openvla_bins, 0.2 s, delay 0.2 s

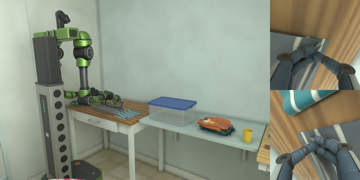R -149 183 2061, 36 77 53, -75 58 -32, 0, tips 0 -5 141, 12 6 144, -12 7 145. L -343 146 2263, 36 77 53, 40 -64 65, 0, tips 0 7 141, 12 -8 145, -12 -7 144. Base. Camera 1400, -2 -98 -20

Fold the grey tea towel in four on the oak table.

130 127 130 128 128 128 0 128 128 128 128 128 128 128 128 128 128 128 128 128 128 128 0 128 128 128 128 128 128 128 128 128 128 128 128
